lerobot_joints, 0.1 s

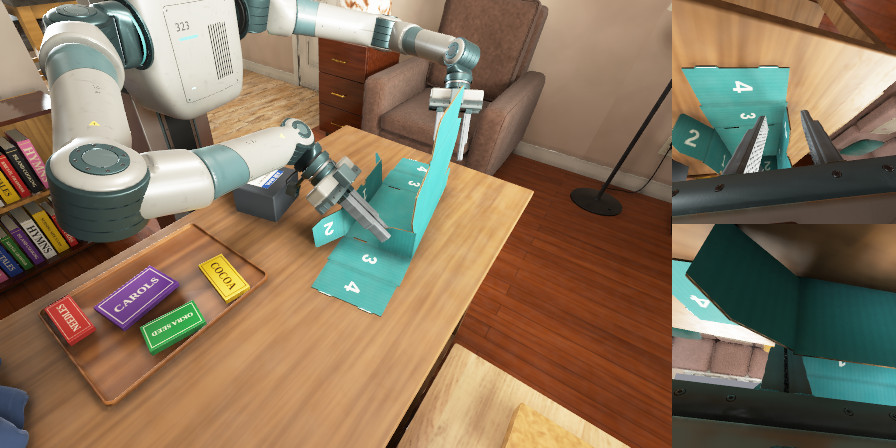R joints 79 38 -101 123 19 -79 94, 679 -134 48, 80 5 -60, -6 100 0, 2. L joints 73 48 -73 87 101 -63 -44, 710 213 69, 20 -58 -79, 96 26 5, 50. Torso joints 566. Base. Camera 839 -640 522, -36 67 -66, 87 49 2
{"right_j1.pos": 79.4, "right_j2.pos": 37.6, "right_j3.pos": -100.6, "right_j4.pos": 122.5, "right_j5.pos": 19.1, "right_j6.pos": -79.3, "right_j7.pos": 94.1, "right_grip.pos": 2, "left_j1.pos": 72.7, "left_j2.pos": 48.4, "left_j3.pos": -72.6, "left_j4.pos": 87.3, "left_j5.pos": 101.2, "left_j6.pos": -62.5, "left_j7.pos": -44.0, "left_grip.pos": 39, "t1.pos": 565.8, "forward.pos": 0.0, "left.pos": 0.0, "turn_left.pos": 0.0}

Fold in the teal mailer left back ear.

{"right_j1.pos": 79.0, "right_j2.pos": 37.3, "right_j3.pos": -100.9, "right_j4.pos": 121.6, "right_j5.pos": 20.0, "right_j6.pos": -78.2, "right_j7.pos": 93.7, "right_grip.pos": 3, "left_j1.pos": 71.6, "left_j2.pos": 46.7, "left_j3.pos": -71.4, "left_j4.pos": 86.6, "left_j5.pos": 100.9, "left_j6.pos": -62.3, "left_j7.pos": -51.8, "left_grip.pos": 39, "t1.pos": 565.2, "forward.pos": 0.0, "left.pos": 0.1, "turn_left.pos": 0.0}
